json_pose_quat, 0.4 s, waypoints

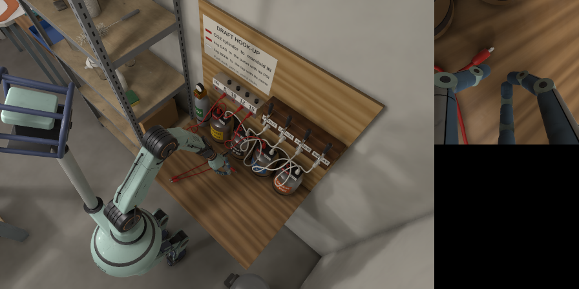R 487 -136 62, 21 -53 -82, -88 -47 8, 20, tips 0 -34 147, 8 5 147, -8 5 147. Base. Camera 4 -505 1444, 36 33 -87, 68 -74 0
{"arm": {"position": [0.487, -0.136, 0.062], "rotation": [0.185, 0.826, -0.479, 0.233], "gripper": 0.020, "thumb": [0.000, -0.034, 0.147], "index": [0.008, 0.005, 0.147], "middle": [-0.008, 0.005, 0.147]}, "base": [0.000, 0.000, 0.000]}

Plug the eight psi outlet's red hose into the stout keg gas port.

{"arm": {"position": [0.527, -0.131, 0.042], "rotation": [0.184, 0.805, -0.515, 0.233], "index": [0.008, 0.005, 0.146], "middle": [-0.009, 0.005, 0.147]}}
